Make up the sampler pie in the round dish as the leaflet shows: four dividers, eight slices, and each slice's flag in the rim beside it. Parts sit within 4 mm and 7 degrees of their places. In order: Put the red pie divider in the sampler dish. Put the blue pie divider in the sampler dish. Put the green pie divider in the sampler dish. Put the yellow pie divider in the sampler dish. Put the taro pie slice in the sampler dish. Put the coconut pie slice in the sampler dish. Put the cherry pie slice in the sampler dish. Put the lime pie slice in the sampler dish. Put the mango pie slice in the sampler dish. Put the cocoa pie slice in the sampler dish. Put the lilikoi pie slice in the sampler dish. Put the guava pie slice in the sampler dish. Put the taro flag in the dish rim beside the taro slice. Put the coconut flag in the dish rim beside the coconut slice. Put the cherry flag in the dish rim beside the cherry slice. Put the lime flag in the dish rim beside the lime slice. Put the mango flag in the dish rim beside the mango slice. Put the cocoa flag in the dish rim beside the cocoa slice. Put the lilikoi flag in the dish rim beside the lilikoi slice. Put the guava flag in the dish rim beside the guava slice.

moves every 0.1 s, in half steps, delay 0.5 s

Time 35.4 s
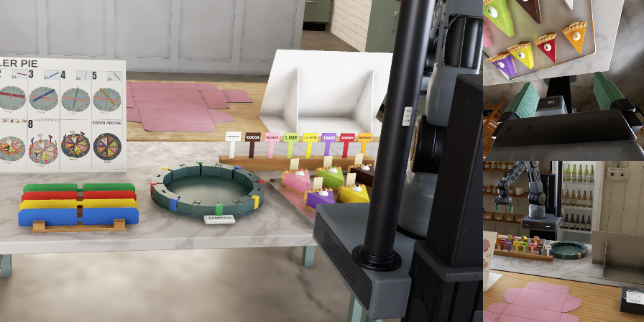C521 R618622663500600500597500524094e606531591

hold
B501500503
B502500509
B504500519
B506500529
B507500538
R497500501 B509500546
B511501554
B513501561
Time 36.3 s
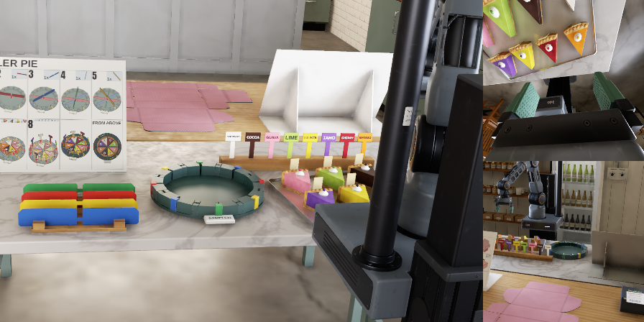C521 R617622664500600500597500525094e605531592

B514501566
B515501571
B516501577
B516501580
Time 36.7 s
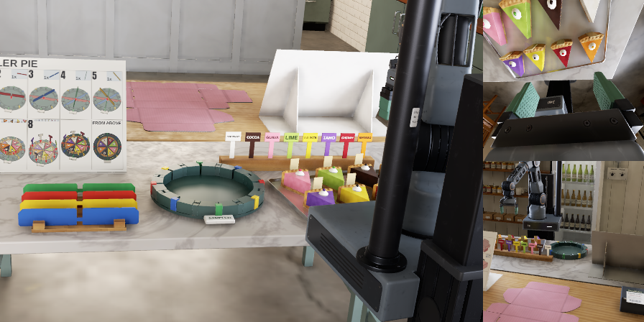C521 R603622668500600500593500537094e601531594

B517501582
B517501583
B517502583
R498500499 B517502582
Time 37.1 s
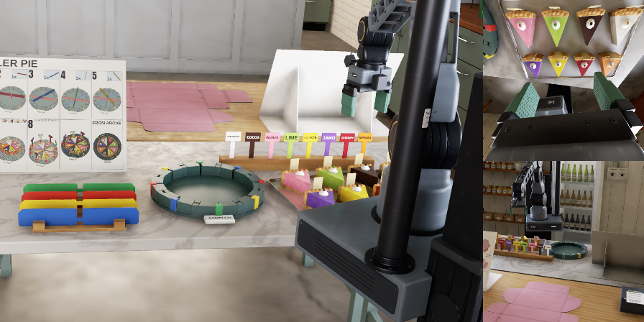C521 R582622670500600500585500553094e592531598

B517502580
B516501574
B515501572
B514501567
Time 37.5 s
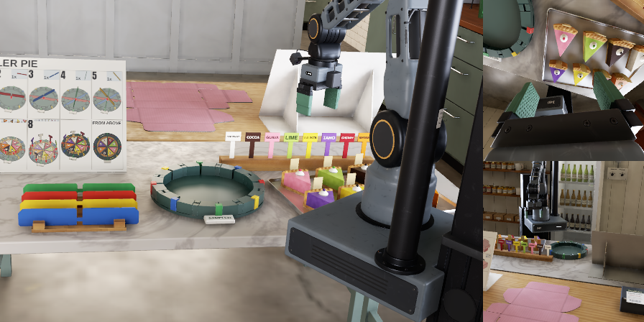C521 R549622667500600500568500574094e580531600

R502500501 B513501561
B511501554
B509501545
B508501537
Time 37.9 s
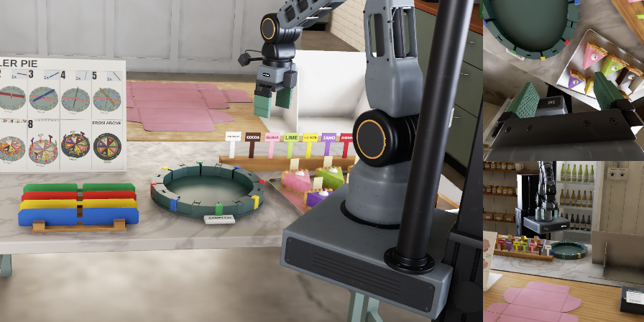C521 R523622658500600500549500587094e568531600

B506501528
B504501519
R502498501 B502501510
hold
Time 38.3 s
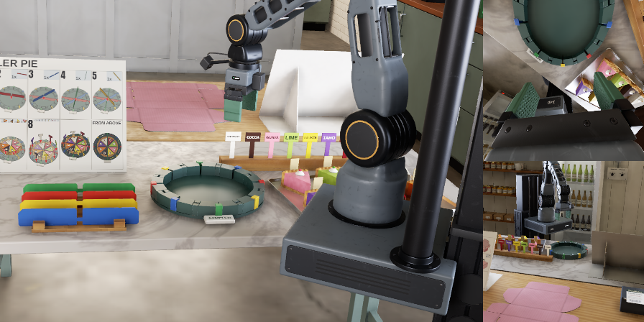C521 R505622647500600500533500595094e560531598

R502500501
hold
hold
R500500500500500500460 B500500500
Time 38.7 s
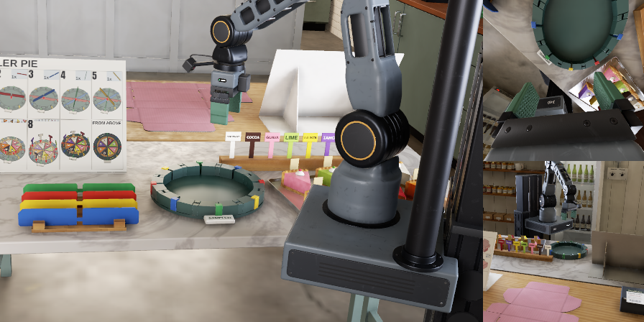C521 R498622641500600500526500597094e555531596

R496500499500504500460
R489500498500512500460
R473500494500530500460
R455500489500548500460
R438502488500566500460
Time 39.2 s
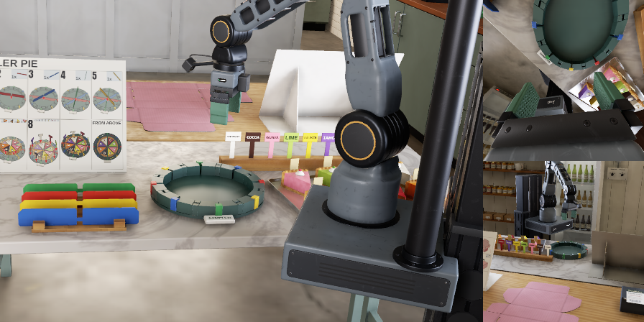C521 R498622641500600500525500597094e555531596

R429502484500578500467
R425500483500584500500
R422500484500584500500
R425500483500586500500
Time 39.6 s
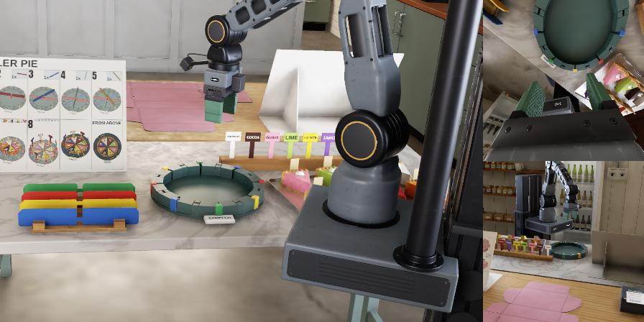C521 R495622641500600500536500593072e554531596

R425502483501584503500
R425504483501584503500
R425510483500584500500
R423532482500586500500
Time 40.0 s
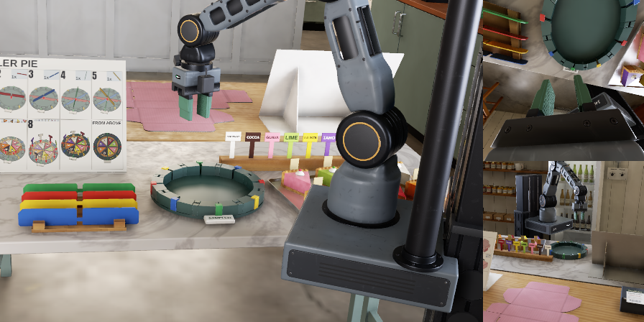C521 R479622637500600500584500555031e545534599

R422556484502586501500
R425582483501584503500
R428598486501580503500
R429608484499580502500
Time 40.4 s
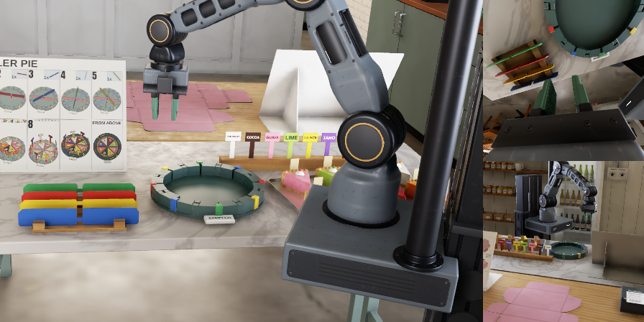C521 R464623634500600500600500503030e534540601

R429606484499578502500
R438594488502570501500
R449578490502558501500
R467552492501540503500
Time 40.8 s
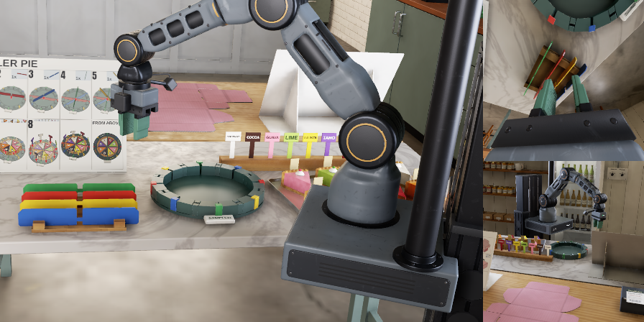C521 R446636630500600500578500438030e520550603

R483526496501520503500
R494508498499508502500
R497504501500502500500
hold
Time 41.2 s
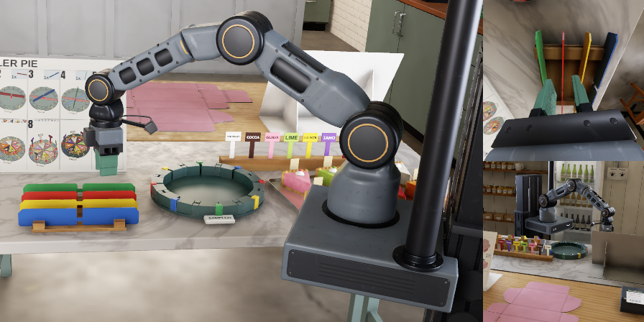C521 R432657627501600500535499406030e505569605

hold
hold
hold
hold
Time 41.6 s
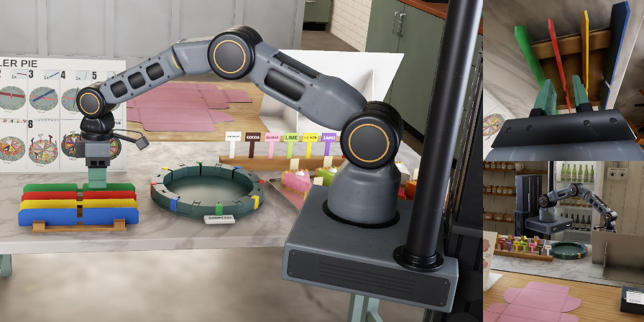C521 R428662626500600499521499402030e501576605

R508506503
R512516503
R509532504
R503544502500500500484
R502538501
R500522500500500500470
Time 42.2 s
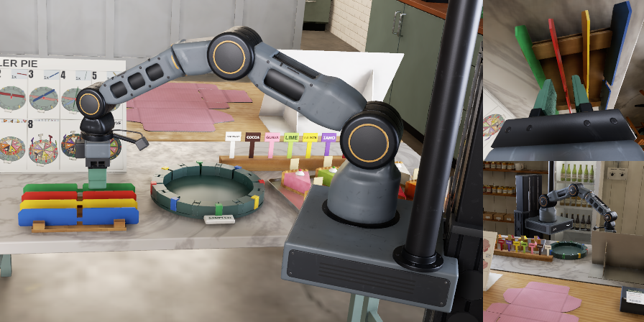C521 R428663626500600500521500402030e501577605

R500510500
hold
hold
hold
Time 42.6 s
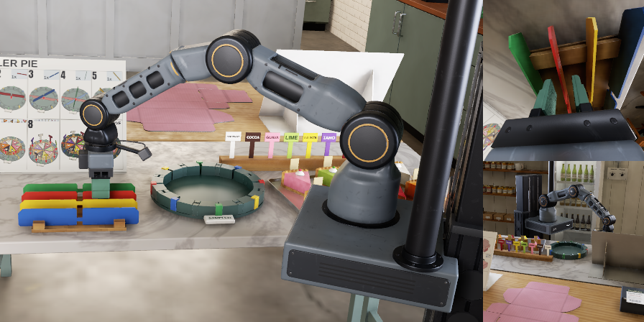C521 R430669627500600500521500402030e500579606

hold
R501496498
R500486500
R500470500
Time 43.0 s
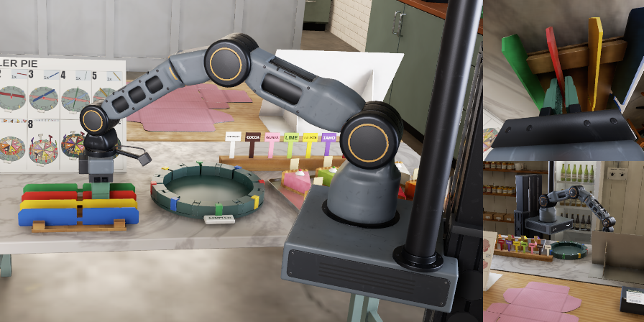C521 R430672627500600500521500402009e500580606

R502448501
R508436503
R524448511
R545470523
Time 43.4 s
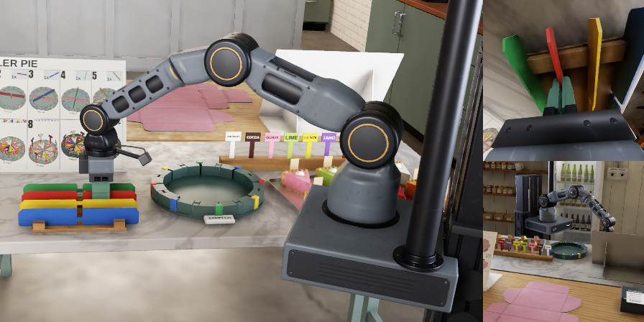C521 R430672627500600500521500402002e500580606

R574488537
R595496544
R608498550
R610500551
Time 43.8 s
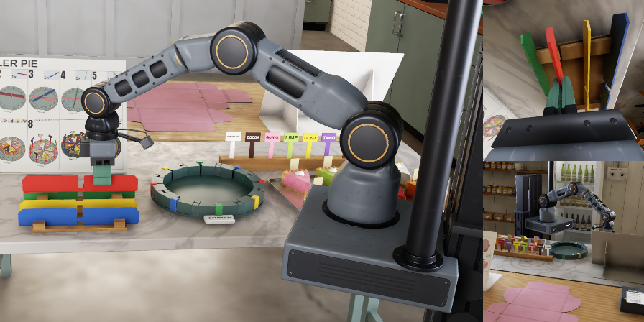C521 R431660627500600500522500402002e502574605

R613500554
R612500553
R613500554
R612500553
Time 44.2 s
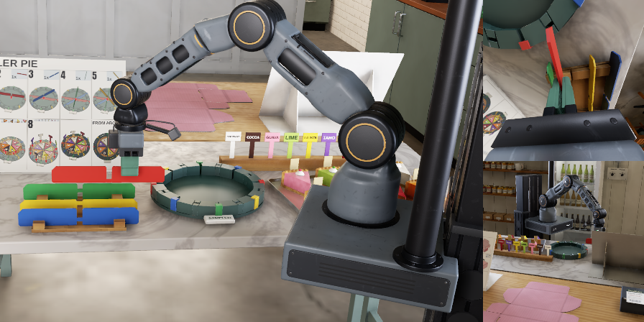C521 R445658634500600500521500402002e511562608

R608500550
R602502549501498498500
R583508541
R560516528
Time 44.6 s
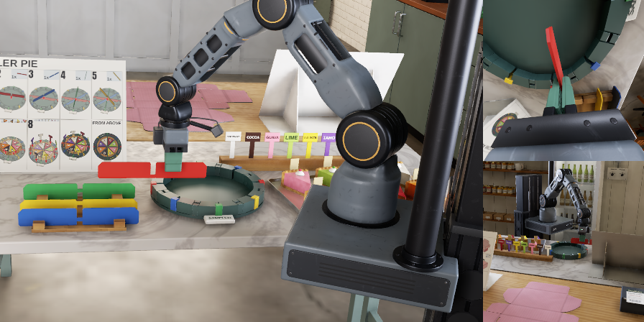C521 R472658647500600500521500402002e523552613

R537520517
R518518509500500500500
R507512504
R502504501
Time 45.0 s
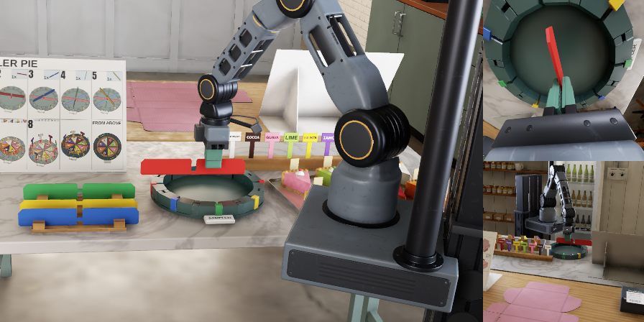C521 R495659657500600500522500402002e534546618

hold
hold
hold
hold
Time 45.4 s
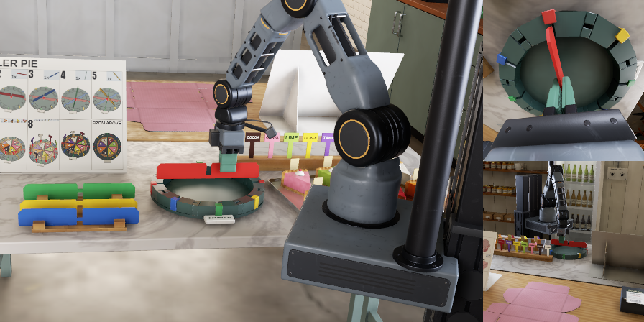C521 R502662660500600500522500402002e537547621

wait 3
R500502500
R499506502
R499510502
R502516501
R502522501
R500526500
R498526499
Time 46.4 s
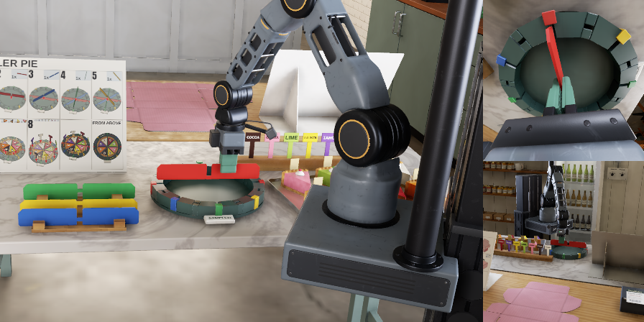C521 R502663660500600500522500402002e537547622

R500522500
R500518500
R500510500
hold
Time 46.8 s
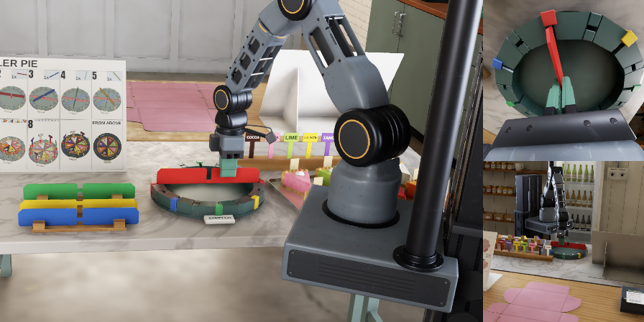C521 R502666660500600500522500402002e535549623

R500502500
hold
hold
R500502500500500500514
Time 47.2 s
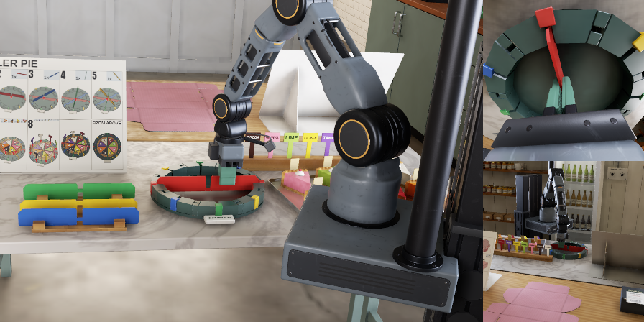C521 R502671660500600500522500402002e533552625

hold
hold
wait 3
R500492500
R500478500
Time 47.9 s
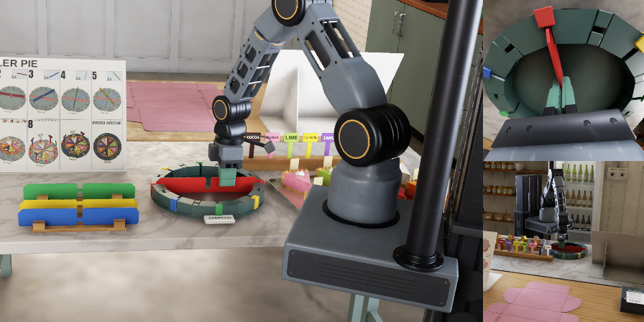C521 R502672660500600500522500402002e533552626

R498464496
R489452491
R472458477
R448478458
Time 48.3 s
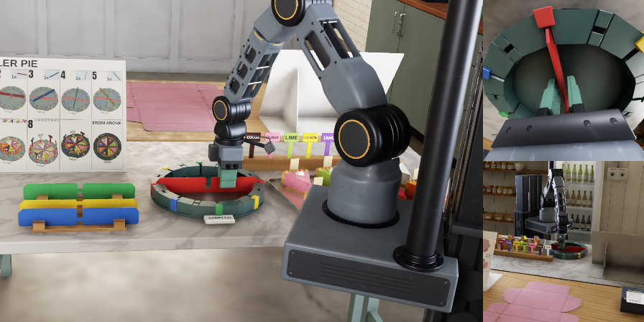C521 R502672660500600500522500402016e533552626

R426494441500500500514
R412500430
R406500425
R405500422499502502500
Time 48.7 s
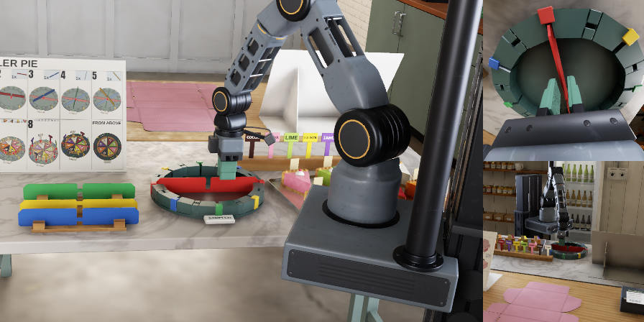C521 R501665660500600500522500402016e535548622

R403500421
R403500421
R403500421
R403500421
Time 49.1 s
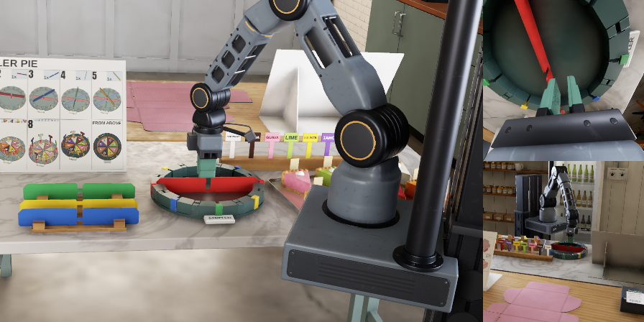C521 R486662648500600500522500402019e529548615

R402500420
R403500421499502502500
R413500428
R426500439
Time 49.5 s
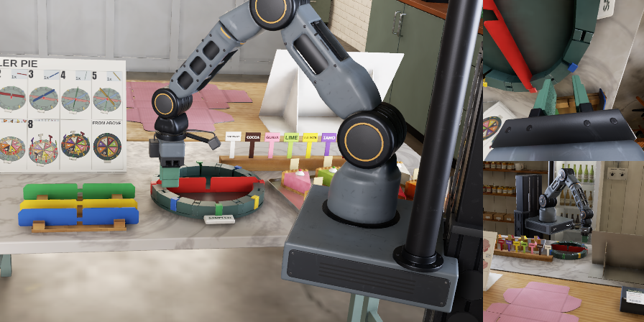C521 R466662631500600500521500402030e519552607

R445502456
R468502476
R486500488
hold
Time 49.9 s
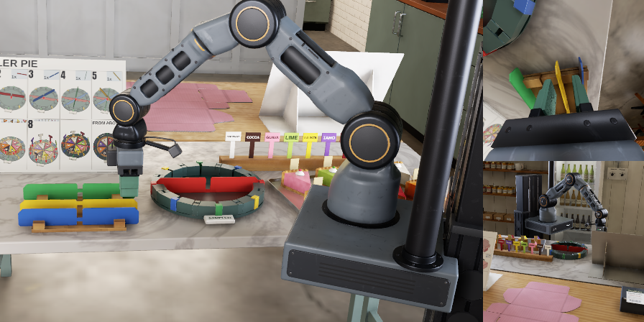C521 R445662615500600500521500402030e509560599

hold
hold
hold
hold
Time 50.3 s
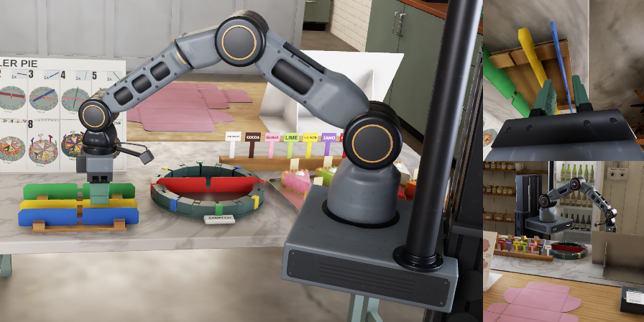C521 R433662605500600500521500402030e503567594

R507508504
R513518506
R509534504
R504546501500500500484
R501542498
R500524500500500500470
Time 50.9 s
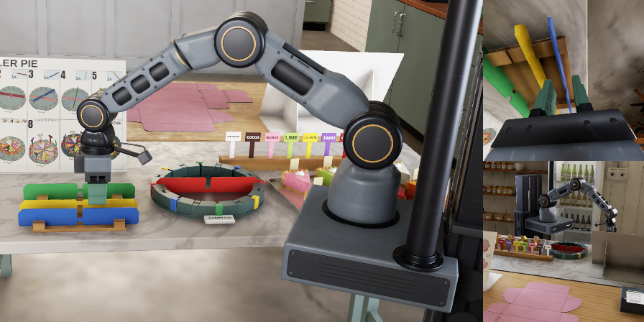C521 R432662604500600500520500402030e503567594

R500510500
hold
R500500500
hold
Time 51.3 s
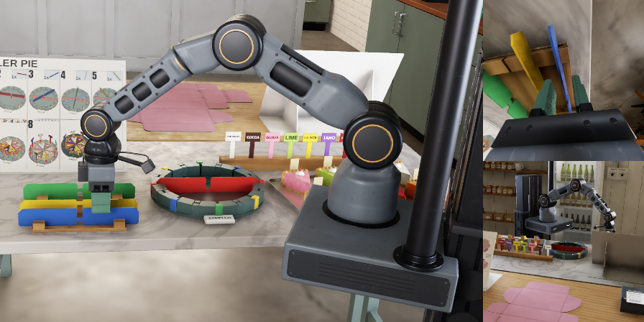C521 R434669605500600500520500402030e502570595

hold
R500498500
R500484500
R500464500
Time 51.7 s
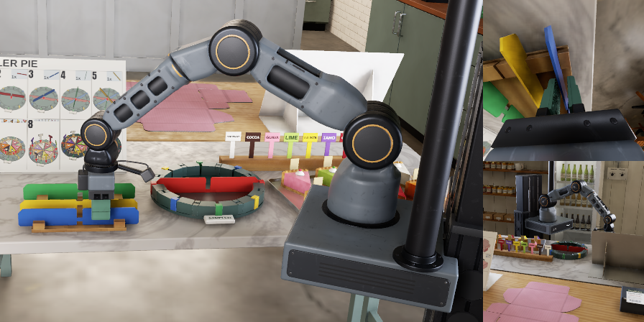C521 R434672605500600500520500402016e501572595

R503442502
R511430509500496500500
R528446530500488500500
R549472552500482500500
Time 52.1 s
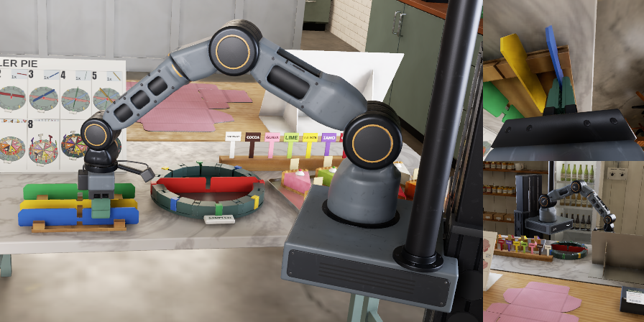C521 R434672605500600500520500402002e501572595

R571492574500474500500
R586498588500468500500
R594500594501466498500
R594500596501466498500
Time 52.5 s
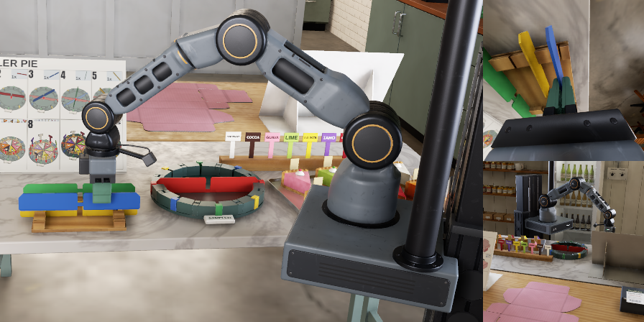C521 R435661606499600500521500402002e505565595

R594500596501464498500
R594500596501464498500
R596500595500466500500
R594500596500466500500
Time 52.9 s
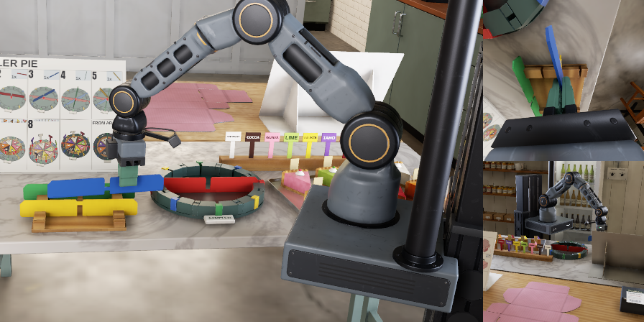C521 R447658618499600499536500407002e513556601

R591500594501466498500
R585500585501468498500
R569502570501474498500
R551504550501482498500
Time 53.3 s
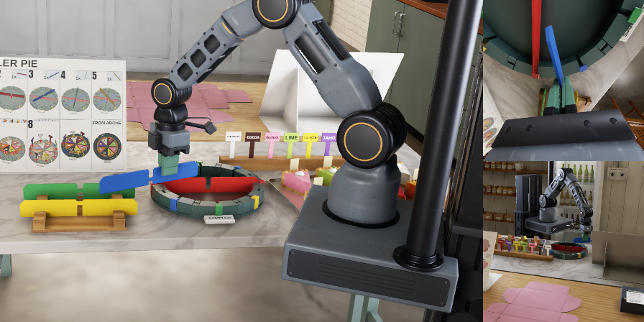C521 R470658640499600500562500421002e523550611

R528512530501490498500
R511516512500496500500
R502512504500498500500
hold
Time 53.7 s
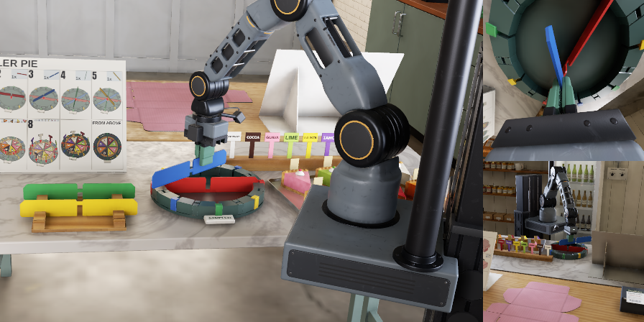C521 R489658660499600499579500439002e533548620

hold
hold
hold
hold
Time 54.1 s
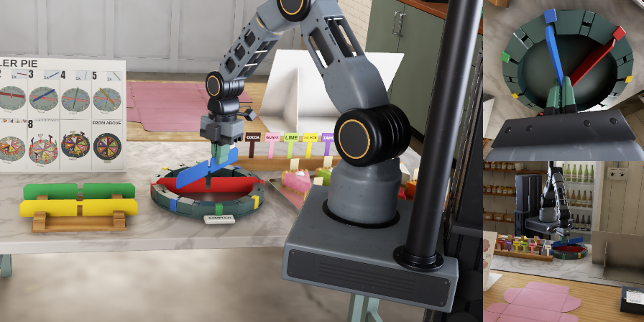C521 R496659667500600500584500446002e535549624

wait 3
R500502500
R500506500
R500514500
R500520500
R500528500
R499532502
R500532500
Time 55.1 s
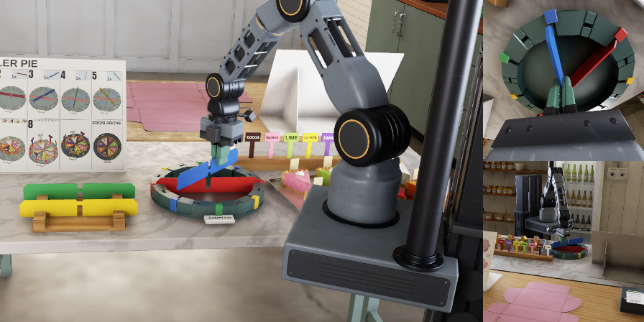C521 R496660667500600500585500447002e535550624

R500528500
R500522500
R500514500
R500506500
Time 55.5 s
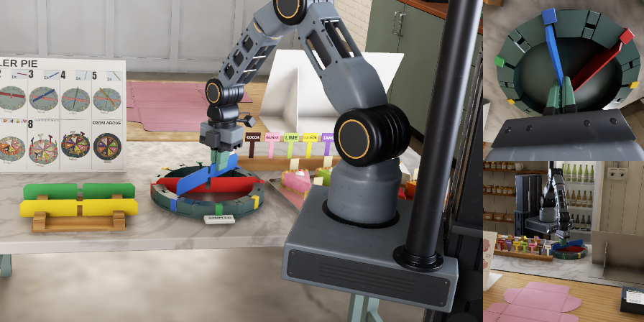C521 R496665667500600500585500447002e533552626

hold
hold
R500502500500500500514
hold
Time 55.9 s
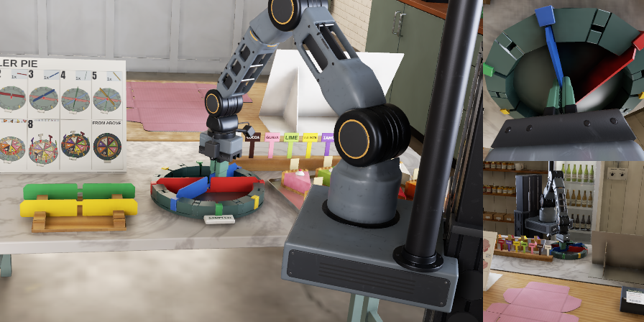C521 R496671667500600500585500447002e531555628

hold
hold
hold
hold
R500496500
